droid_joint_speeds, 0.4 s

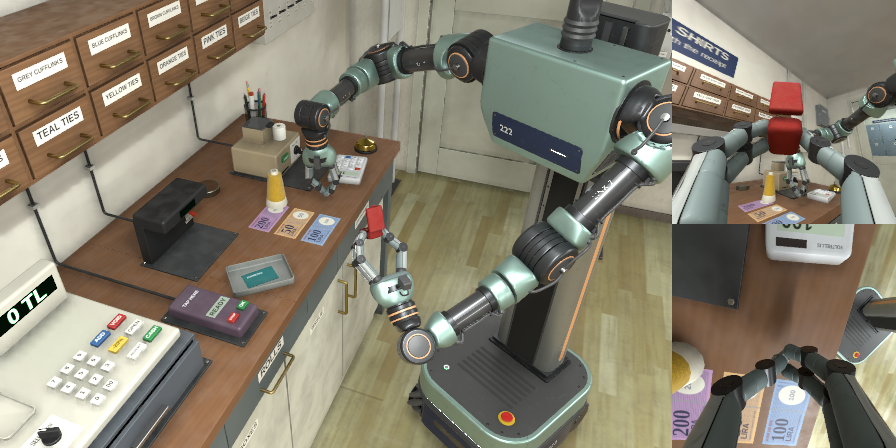R joints -12 72 110 -108 92 64, 355 -461 831, -13 2 -99, -71 70 11, 0, tips 0 -6 145, 12 8 147, -12 4 145. L joints 36 -13 34 115 -103 -15, 520 -76 981, -17 -77 61, -98 22 0, 29, tips 0 24 145, 12 -23 146, -12 -23 146. Torso joints 658. Camera 1136 606 1688, -49 -64 -59, -79 61 -1

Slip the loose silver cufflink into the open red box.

[0.57, -0.35, 0.20, 0.27, 0.30, -0.09, 1.00, 0.000, 0.000, 0.000, 0.000, 0.000, 0.000, 0.000, 0.000, 0.000, 0.00, 0.00, 0.00, 0.00, 0.00, 0.00, 0.89, 0.000, 0.000, 0.000, 0.000, 0.000, 0.000, 0.000, 0.000, 0.000, 0.000]
